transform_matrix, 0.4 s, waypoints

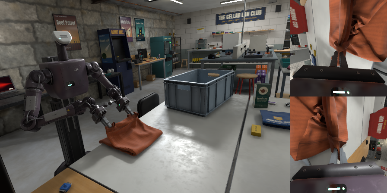R 562 -86 121, 77 0 -64, 64 0 77, 7. L 562 126 119, 76 0 -65, -65 1 -76, 7. Base. Camera 1327 -702 589, -58 76 -30, 81 59 -8
right matrix: 0.004 0.642 0.767 0.562 1.000 -0.005 -0.001 -0.086 0.003 0.767 -0.642 0.121; gripper: 0.007
left matrix: -0.004 -0.647 0.762 0.562 -1.000 0.006 0.000 0.126 -0.005 -0.762 -0.647 0.119; gripper: 0.007
base: 0.000 0.000 0.000

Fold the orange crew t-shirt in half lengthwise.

right matrix: -0.005 0.604 0.797 0.548 1.000 0.001 0.005 -0.086 0.003 0.797 -0.604 0.083; gripper: 0.006
left matrix: -0.003 -0.606 0.795 0.549 -1.000 -0.002 -0.005 0.127 0.005 -0.795 -0.606 0.082; gripper: 0.004
